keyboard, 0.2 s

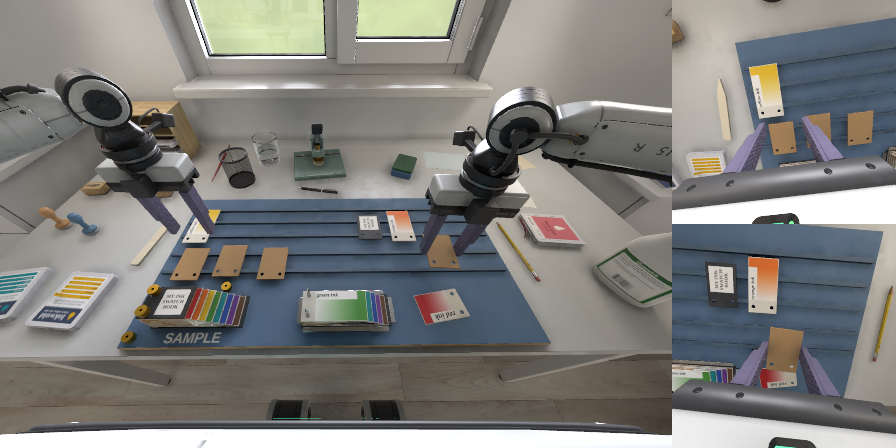R 217 378 268, 0 100 0, 100 0 -7, 57. L -316 371 318, 0 100 0, 100 0 2, 66. Base. Head 0 49. Camera 457, 0 75 66, 100 0 0

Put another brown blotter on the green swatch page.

R> a36 r7 s17 e14 x4 L> a20 f13 w33
